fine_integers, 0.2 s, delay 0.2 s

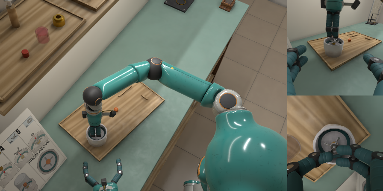R 598 -170 90, -2 4 -100, -18 98 5, 4, tips 0 -12 130, 12 10 131, -12 8 130. L 549 -7 116, 25 -96 -17, -97 -25 1, 108, tips 0 63 145, 12 -62 147, -12 -62 147. Base. Camera 460 494 1321, -3 -57 -82, -99 -7 9
59844,-17010,8966,2822,-31102,-697,412,0,-1198,12960,1151,1024,13088,-1152,825,13000,54854,-750,11567,15315,-11807,12899,10793,0,6337,14526,1152,-6166,14660,-1151,-6166,14660,0,0,0

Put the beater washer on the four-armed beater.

60110,-16894,8637,2829,-31165,-706,191,0,-1029,12873,1151,820,12986,-1152,900,13013,54833,-772,11583,15312,-11812,12897,10788,0,6273,14502,1152,-6244,14622,-1151,-6244,14622,-3,5,0
